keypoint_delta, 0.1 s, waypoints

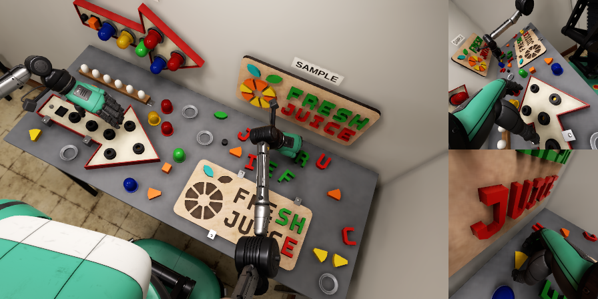R 279 920 446, 5 94 34, 99 0 -15, 36, tips 15 12 124, 15 82 125, 7 44 74, -10 40 66, -21 40 59. L -332 813 454, 1 100 1, -96 1 27, 96, tips 15 12 123, 21 -106 124, 4 -106 125, -13 -107 122, -28 -104 102. Base. Camera 960, 6 91 41, 100 -7 0

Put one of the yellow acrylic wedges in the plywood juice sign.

R501508499495501501504501500t500500500i500501500m500500500r500500500l500500500 L502499500498499499498501501 B500500500
